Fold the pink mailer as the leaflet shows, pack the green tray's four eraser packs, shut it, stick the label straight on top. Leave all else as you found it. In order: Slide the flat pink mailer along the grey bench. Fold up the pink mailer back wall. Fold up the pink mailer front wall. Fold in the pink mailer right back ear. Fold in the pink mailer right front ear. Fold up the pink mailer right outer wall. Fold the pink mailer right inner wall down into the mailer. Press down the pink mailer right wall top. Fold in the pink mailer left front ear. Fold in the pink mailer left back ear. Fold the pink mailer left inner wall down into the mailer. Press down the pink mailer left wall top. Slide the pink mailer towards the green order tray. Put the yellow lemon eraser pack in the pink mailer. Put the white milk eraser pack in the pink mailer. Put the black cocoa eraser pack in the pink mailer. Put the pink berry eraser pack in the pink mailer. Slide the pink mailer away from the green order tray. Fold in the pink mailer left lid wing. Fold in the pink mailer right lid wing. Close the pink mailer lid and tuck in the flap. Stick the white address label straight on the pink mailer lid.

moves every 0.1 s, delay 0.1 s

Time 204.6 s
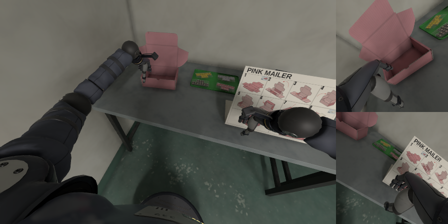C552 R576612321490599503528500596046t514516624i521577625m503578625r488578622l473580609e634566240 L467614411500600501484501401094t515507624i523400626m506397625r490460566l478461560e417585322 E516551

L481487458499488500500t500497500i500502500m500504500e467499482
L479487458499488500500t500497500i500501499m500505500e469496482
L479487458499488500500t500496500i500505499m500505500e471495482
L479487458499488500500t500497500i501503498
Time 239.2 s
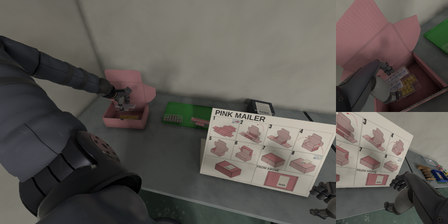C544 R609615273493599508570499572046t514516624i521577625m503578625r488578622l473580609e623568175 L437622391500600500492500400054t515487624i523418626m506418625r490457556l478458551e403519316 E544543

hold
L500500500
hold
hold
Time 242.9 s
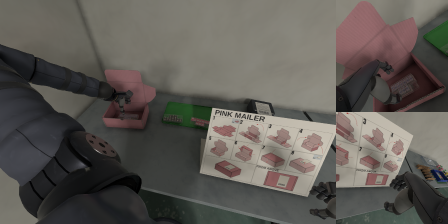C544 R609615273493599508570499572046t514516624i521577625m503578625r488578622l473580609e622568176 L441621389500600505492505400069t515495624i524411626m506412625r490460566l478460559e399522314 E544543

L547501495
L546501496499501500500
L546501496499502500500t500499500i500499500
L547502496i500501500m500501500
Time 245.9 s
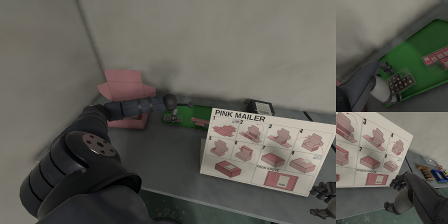C544 R609615273493599508570499572046t514516624i521577625m503578625r488578622l473580609e622568175 L508643392500600500487500401065t515493624i524413626m506413625r490460566l478460559e428590340 E544543

L500501500
L500500502
L501499505
L502499508
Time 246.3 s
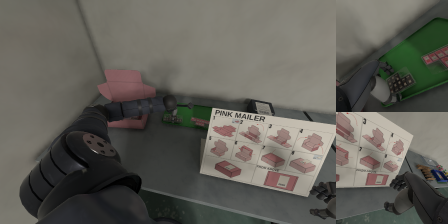C544 R609615273493599508570499572046t514516624i521577625m503578625r488578622l473580609e622568175 L508644392500600500487500401065t515493624i524413626m506413625r490460566l478460559e428590339 E544543

L501500508
L500502504
L500504500
L499505498
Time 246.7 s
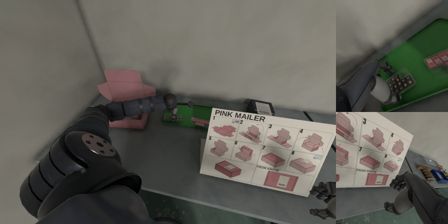C544 R609615273493599507570500572046t514516624i521577625m503578625r488578622l473580609e622568175 L508644395500600500487500401065t515493624i524413626m506413625r490460566l478460559e430591340 E544543

L499506498t499500500
hold
hold
hold
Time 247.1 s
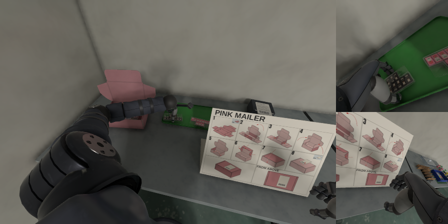C544 R609615273493599508570500572046t514516624i521577625m503578625r488578622l473580609e622568175 L508646395500600500487500401065t515493624i524413626m506413625r490460566l478460559e430591339 E544543

Lt500495500i500504500m500505500
hold
Lt500495500i500504500
Lt501500500i500499500m500505500
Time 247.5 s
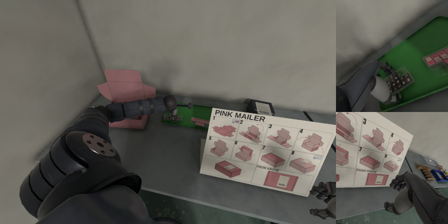C544 R609615273493599508570499572046t514516624i521577625m503578625r488578622l473580609e622568175 L508646394500600500487500401061t515491624i524416626m506416625r490460566l478460559e430591339 E544543

Lt501496500i500501500m500502500
Lt501490500i500504500m500504500r500500498l501500498
Lt500484499i500507500m500506499r500500497
Lt500484499l501500497
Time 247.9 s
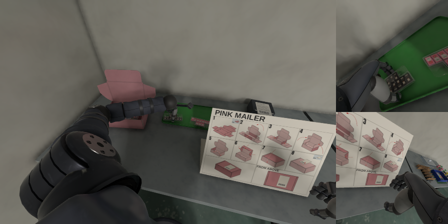C544 R609615273493599508570499572046t514516624i521577625m503578625r488578622l473580609e622568175 L508646394500600500487500401059t515490624i524416626m506417625r490460565l479460558e430591339 E544543

L500502500i499508500m500508499r500500497
Lr500500497l500500498
Lr500500497l500500498
hold
Lt501485499r500500497l500499498
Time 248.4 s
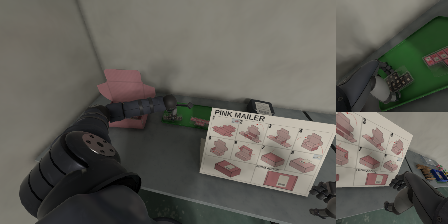C544 R609615273493599508570499572046t514516624i521577625m503578625r488578622l473580609e622568175 L508646395500600500487500401058t515490624i524417626m506417625r490460561l479460555e430591340 E544543

L501495500
L502482501
L497470499i500507499r500499498l500499498
L486466494
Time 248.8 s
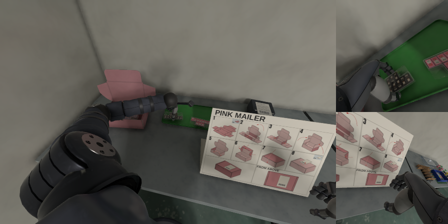C544 R609615273493599507570500572046t514516624i521577625m503578625r488578622l473580609e622568175 L509643394500600500487500401057t515489625i523417626m506418625r490460559l479459553e430590340 E544543

L475467489500499500500
L467469486r499499499
L463473485
L461476486
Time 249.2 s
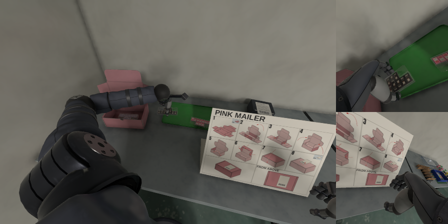C544 R609615273493599507570500572046t514516624i521577625m503578625r488578622l473580609e622568175 L497627390500600500488500401057t515490625i524417625m506418625r490459557l478459551e419579339 E544543

L459481490499499500500r500498499
L456487495
L454494500e482432479
L453498503
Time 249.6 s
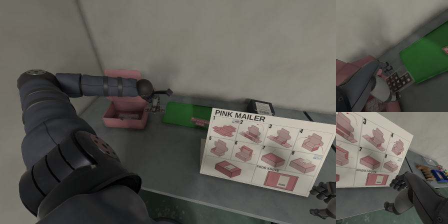C544 R609615273493599507570500572046t514516624i521577625m503578625r488578622l473580609e622568175 L479621386500600500489500401057t515490625i524417625m506418625r490457556l478459551e406552332 E544543

L453500505500499500500
L452501505
L453501506500499500500
L453501506
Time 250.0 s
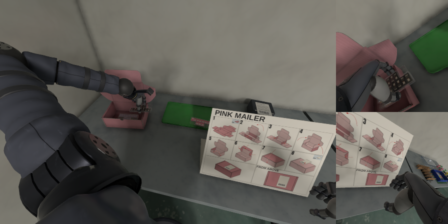C544 R609615273493599507570500572046t514516624i521577625m503578625r488578622l473580609e622568175 L459621388500600500490500400057t515490625i524417625m506418625r490457556l478459551e402531323 E544543

L453501506500499501500
L454502506
L464502504
L483500502
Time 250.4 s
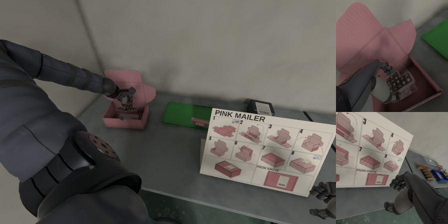C544 R609615273493599507570500572046t514516624i521577625m503578625r488578622l473580609e622568175 L439622391500600500491500400057t515490625i524417625m506418625r490457556l478459551e401522317 E544543

hold
L501500500
hold
hold
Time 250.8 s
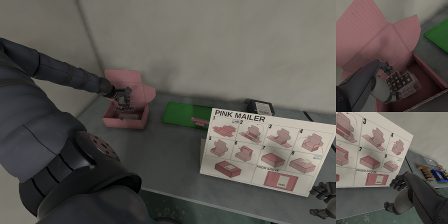C544 R609615273493599507570500572046t514516624i521577625m503578625r488578622l473580609e622568175 L437622391500600500491500400057t515490625i524417625m506418625r490457556l478459551e402520316 E544543

hold
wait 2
L500515499
L500530499
L500534500500499499500
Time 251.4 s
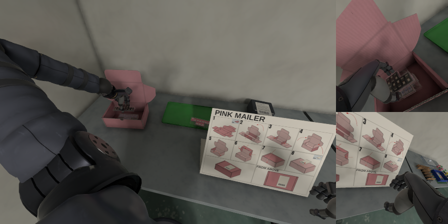C544 R609615273493599508570500572046t514516624i521577625m503578625r488578622l473580609e622568175 L437624391499600500491500400057t515490625i524417625m506418625r490457556l478459551e401523317 E544543

L499530501
L500524500
L500517500
L500510499
